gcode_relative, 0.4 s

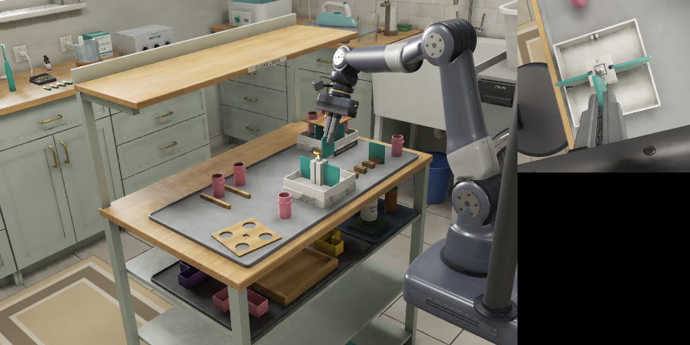R 513 -11 162, -1 41 -91, 100 2 0, 3. Base. Camera -414 1158 761, 65 -63 -42, -71 -70 -5

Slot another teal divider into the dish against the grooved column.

G91 G1 X0.7 Y0.1 Z-10.0 A0.0 B0.0 C0.0 S0.0
